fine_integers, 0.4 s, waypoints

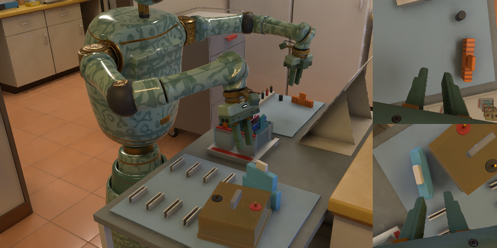R 599 -209 190, 23 -7 -97, -28 -96 1, 27. L 490 454 137, -14 6 -99, 45 89 -1, 22. Base. Camera 1043 -1094 725, -53 73 -43, 82 57 -5
59895,-20860,19009,30465,-4387,3755,2702,49037,45374,13731,-6918,-29087,-318,2184,0,0,0

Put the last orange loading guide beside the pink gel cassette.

59896,-20879,18999,30463,-4386,3747,2702,50513,53020,10577,-3713,-29469,-263,2484,24,17,-1
